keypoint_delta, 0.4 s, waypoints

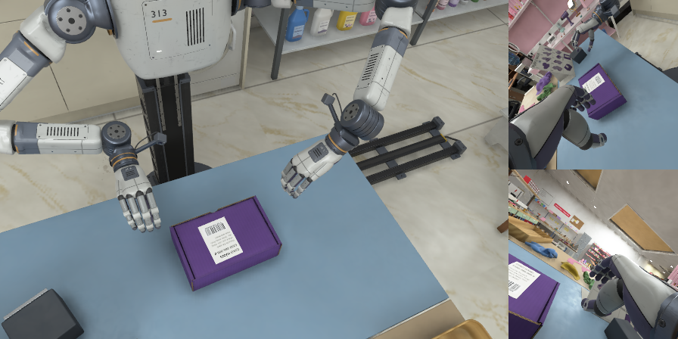R -163 862 447, 31 71 -63, 31 -70 -64, 47, tips 15 16 125, 22 77 126, 4 78 126, -12 78 121, -27 80 110. L 192 829 563, 0 100 0, 90 0 43, 62, tips 15 -8 124, 21 -85 125, 4 -86 125, -12 -86 121, -28 -88 110. Base. Camera 1856, 7 81 57, 100 -9 0

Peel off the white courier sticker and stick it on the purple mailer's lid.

done
